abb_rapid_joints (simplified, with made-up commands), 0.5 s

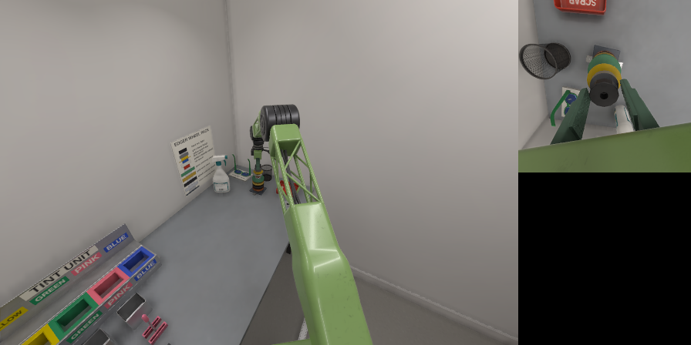R joints -3 56 65 0 59 -77, 1076 61 200, 0 0 -100, -99 16 0, 51. Torso joints 728. Head -7 33. Camera 28 184 851, 83 -10 -55, -12 -99 0
MoveAbsJ [-3.4,56.0,64.8,0.0,59.1,-77.2], v10, fine, tool0;
g_MoveTo 50.9;
Set_torso [728.3];
Set_head [-7.1,33.4];

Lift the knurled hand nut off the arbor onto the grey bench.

MoveAbsJ [-3.4,56.0,64.9,0.0,58.9,-78.8], v10, fine, tool0;
g_MoveTo 7.4;
